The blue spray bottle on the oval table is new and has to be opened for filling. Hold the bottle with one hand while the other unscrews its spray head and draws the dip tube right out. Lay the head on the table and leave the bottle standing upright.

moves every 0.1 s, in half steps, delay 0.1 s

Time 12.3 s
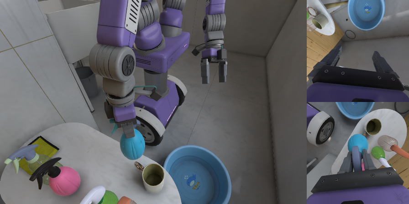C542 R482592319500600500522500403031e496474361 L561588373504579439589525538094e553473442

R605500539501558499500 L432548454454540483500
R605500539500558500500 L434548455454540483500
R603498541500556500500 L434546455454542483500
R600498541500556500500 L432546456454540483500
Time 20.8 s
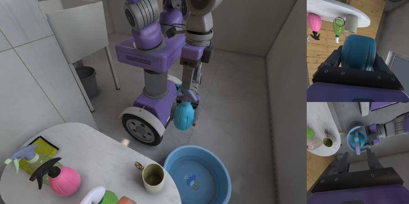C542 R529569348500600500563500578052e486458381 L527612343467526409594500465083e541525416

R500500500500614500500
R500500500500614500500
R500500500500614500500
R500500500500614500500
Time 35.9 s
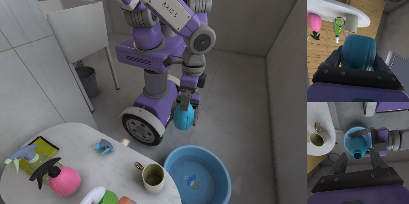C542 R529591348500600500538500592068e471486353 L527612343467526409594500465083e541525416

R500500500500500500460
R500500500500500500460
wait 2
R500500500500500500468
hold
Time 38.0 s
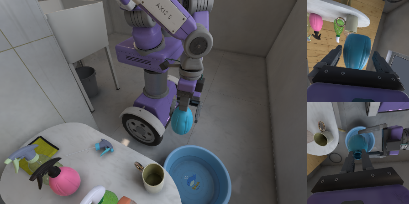C542 R527591343500600500538500592024e468486354 L528611347467526409594500466094e543522416

R403500457 L518484552
R394500462 L516488537
R392502463 L509494522
R391502465e448498535 L503498509
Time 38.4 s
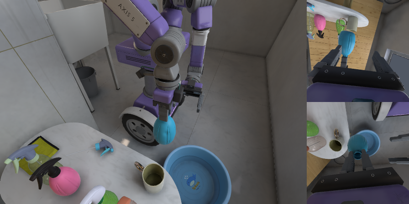C542 R506591331500600500538500592024e456484360 L533608359467526409594500466094e545518417

R391500465e446504533 L500500503
R391502465
R391502465
R391502465e472504520
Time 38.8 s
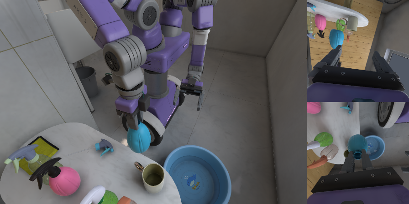C542 R482591323500600500538500592024e445485367 L534607360467526409594500466094e546518417

R392502463e491496511
R397506462e500500500
R407514458e496518490
R426528449e487546477
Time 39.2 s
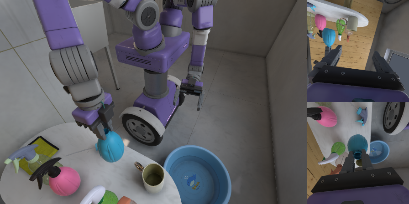C542 R461592316500600500538500592024e441485370 L533607360467526409594500465094e546518417

R444544443
R457556439
R465562442
R475566452
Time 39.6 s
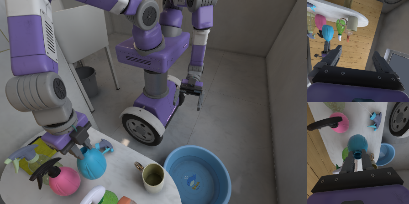C542 R446599305500600500538500592024e438499364 L533607360467526409594500466094e546518417

R484566465
R491560478
R495548488
R497530494
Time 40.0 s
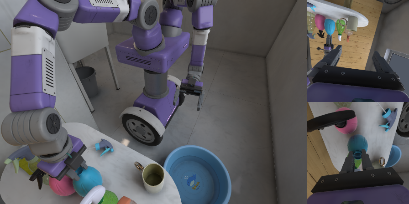C542 R441615295500600500538500592024e439514357 L533607360467526409594500466094e546518417

R500516497
hold
hold
R500500500500500500528
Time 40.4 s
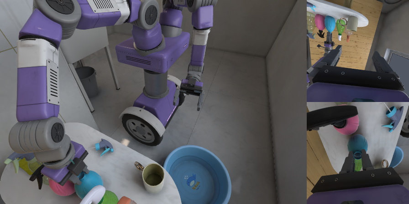C542 R440619294500600500538500592024e439518356 L533607360467526409594500465094e546518417

hold
hold
hold
hold
hold
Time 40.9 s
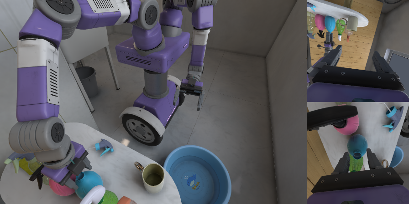C542 R440619294500600500538500592052e439518356 L533607360467526409594500465094e546518417

R500498500
R500484500
R500464500
R500440500e494462514
R501418501
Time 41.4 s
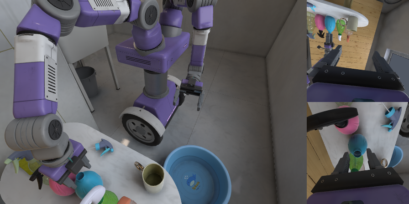C542 R440617294500600500538500592052e439515357 L533607360467526409594500465094e546518417

R500420500
R500438500
R500466500
R500488500
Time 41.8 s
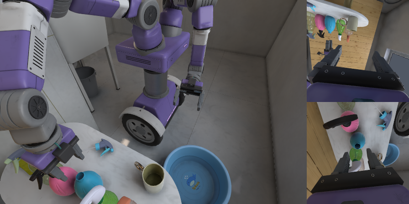C542 R440601294500600500538500592052e439505360 L534607360467526409594500465094e546518417

hold
hold
hold
hold
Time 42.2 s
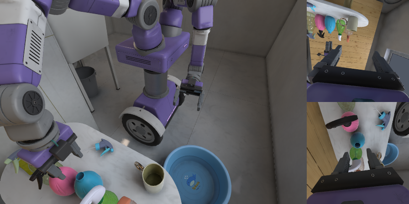C542 R440598294500600500538500592052e439504360 L533607360467526409594500465094e546518417

hold
hold
hold
hold
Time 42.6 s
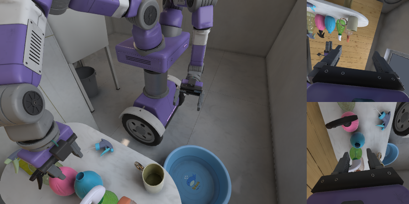C542 R440598294500600500538500592052e439504360 L533607360467526409594500465094e546518417

hold
hold
hold
hold
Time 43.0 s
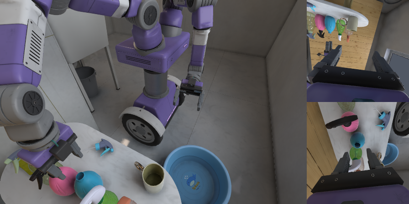C542 R440598294500600500538500592052e439504360 L533607360467526409594500465094e546518417

done
